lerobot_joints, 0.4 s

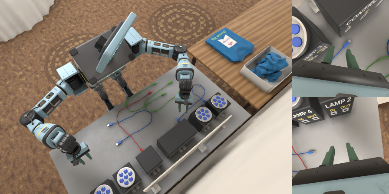R joints 134 74 -87 103 87 -85 29, 545 -441 160, 34 0 -94, 0 -100 -1, 36. L joints 116 46 -75 90 81 -73 -11, 652 234 104, 37 -26 -89, -78 -61 -14, 36. Torso joints 310. Base. Camera 917 -229 1233, -40 26 -88, 61 79 -4
{"right_j1.pos": 134.4, "right_j2.pos": 73.8, "right_j3.pos": -87.5, "right_j4.pos": 102.5, "right_j5.pos": 86.6, "right_j6.pos": -84.8, "right_j7.pos": 29.1, "right_grip.pos": 33, "left_j1.pos": 115.9, "left_j2.pos": 45.9, "left_j3.pos": -74.7, "left_j4.pos": 89.6, "left_j5.pos": 81.3, "left_j6.pos": -73.1, "left_j7.pos": -10.8, "left_grip.pos": 33, "t1.pos": 310.5, "forward.pos": 0.0, "left.pos": 0.0, "turn_left.pos": 0.0}

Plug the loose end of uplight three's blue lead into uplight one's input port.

{"right_j1.pos": 134.4, "right_j2.pos": 73.8, "right_j3.pos": -87.5, "right_j4.pos": 102.6, "right_j5.pos": 86.7, "right_j6.pos": -84.8, "right_j7.pos": 29.1, "right_grip.pos": 33, "left_j1.pos": 111.5, "left_j2.pos": 43.2, "left_j3.pos": -74.3, "left_j4.pos": 87.6, "left_j5.pos": 82.5, "left_j6.pos": -67.7, "left_j7.pos": -23.9, "left_grip.pos": 33, "t1.pos": 310.5, "forward.pos": 0.1, "left.pos": 0.0, "turn_left.pos": 0.0}
